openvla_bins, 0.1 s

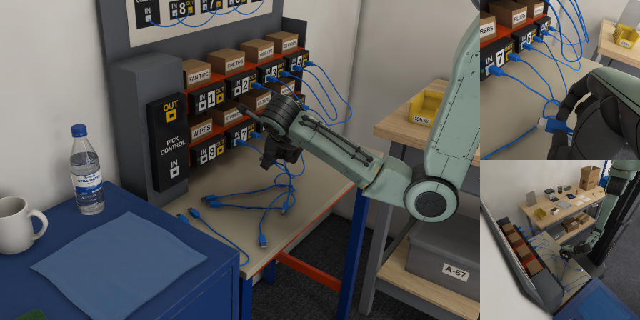R 84 11 1198, -28 72 64, 62 -37 69, 3, tips 21 40 129, 27 69 131, 8 55 75, -13 52 67. Base. Camera 714, 2 -88 -48

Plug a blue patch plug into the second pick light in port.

116 135 124 128 128 128 1 128 129 127 129 128 127 128 128 128 128 128 128 128 128 128
